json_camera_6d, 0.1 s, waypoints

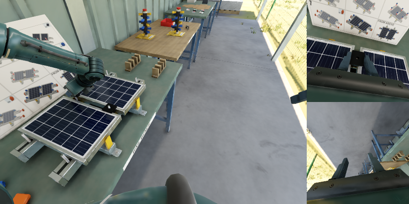R 407 -5 365, 8 29 96, -99 -8 10, 60. L -337 -48 596, -70 28 66, 39 -62 68, 39. Base. Head 8 43. Camera 507, 0 -73 -68
{"right": {"position": [0.407, -0.005, 0.365], "rotation": [-0.104, 0.955, -0.277, -0.992, -0.078, 0.104], "gripper": 0.060}, "left": {"position": [-0.337, -0.048, 0.596], "rotation": [-0.599, -0.733, -0.324, 0.394, -0.622, 0.677], "gripper": 0.039}, "base": [0.000, 0.000, 0.000], "head": [0.148, 0.749]}

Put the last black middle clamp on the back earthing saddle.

{"right": {"position": [0.407, -0.005, 0.365], "rotation": [-0.104, 0.955, -0.277, -0.992, -0.078, 0.104], "gripper": 0.060}, "left": {"position": [-0.337, -0.043, 0.602], "rotation": [-0.596, -0.738, -0.317, 0.408, -0.618, 0.672], "gripper": 0.029}, "base": [0.000, 0.000, 0.000], "head": [0.144, 0.750]}
